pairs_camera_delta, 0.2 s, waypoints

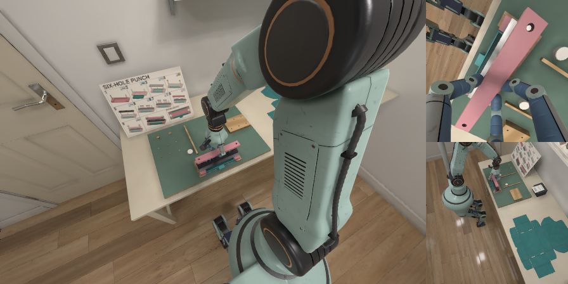R 18 35 667, 4 63 78, -44 -69 58, 27, tips 0 -33 146, 11 8 145, -16 8 144. Base. Head -26 56. Camera 1469, 0 -56 -83

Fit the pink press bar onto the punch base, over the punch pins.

position x=+0 y=-1 z=+2 grip=-15 thumb thumb_x=+0 thumb_y=+15 thumb_z=-5 index index_x=-2 index_y=-12 index_z=-4 middle middle_x=-1 middle_y=-6 middle_z=-1 | base forward=+0 left=+0 turn_left=+0.0
